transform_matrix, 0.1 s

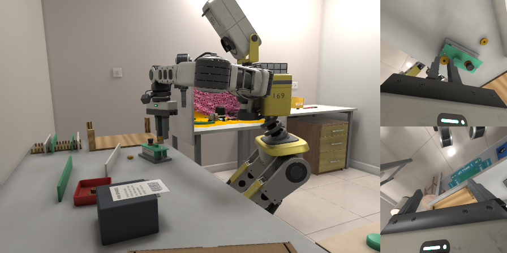R 309 -171 915, 0 0 -100, 0 100 0, 110. L 380 218 839, 0 0 -100, 74 -67 0, 20. Base. Camera 284 1124 1022, 0 -99 -17, -100 1 -2
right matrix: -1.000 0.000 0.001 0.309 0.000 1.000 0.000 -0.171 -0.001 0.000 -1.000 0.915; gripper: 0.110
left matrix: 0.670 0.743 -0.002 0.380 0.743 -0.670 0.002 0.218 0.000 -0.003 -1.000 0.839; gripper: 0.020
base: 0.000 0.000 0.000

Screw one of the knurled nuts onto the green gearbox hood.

right matrix: -1.000 0.000 0.000 0.310 0.000 1.000 0.000 -0.171 0.000 0.000 -1.000 0.915
left matrix: 0.667 0.745 -0.002 0.380 0.745 -0.667 0.002 0.218 0.000 -0.003 -1.000 0.835; gripper: 0.000
